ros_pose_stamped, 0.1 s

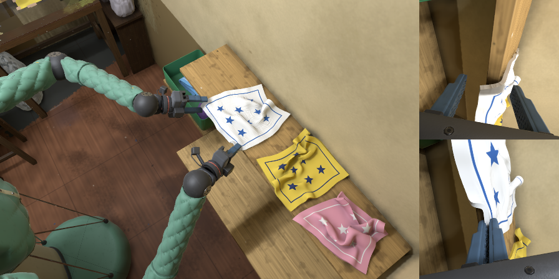R 896 -240 1123, 92 25 -31, 30 8 95, 3. L 893 -16 1111, 88 -35 -32, 30 -12 95, 62. Base. Camera 595 -554 2079, 23 37 -90, 84 -55 -2
right_pose: {position: {x: 0.8955, y: -0.2397, z: 1.1230}, orientation: {x: 0.492, y: 0.643, z: 0.466, w: 0.357}}
right_gripper: {position: 0.0030}
left_pose: {position: {x: 0.8931, y: -0.0162, z: 1.1112}, orientation: {x: 0.673, y: 0.455, z: 0.327, w: 0.483}}
left_gripper: {position: 0.0620}
base: {forward: 0.0000, left: 0.0000, turn_left: 0.000}

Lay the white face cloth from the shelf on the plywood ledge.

right_pose: {position: {x: 0.8956, y: -0.2397, z: 1.1226}, orientation: {x: 0.492, y: 0.643, z: 0.466, w: 0.357}}
right_gripper: {position: 0.0012}
left_pose: {position: {x: 0.8944, y: -0.0168, z: 1.1105}, orientation: {x: 0.672, y: 0.454, z: 0.328, w: 0.484}}
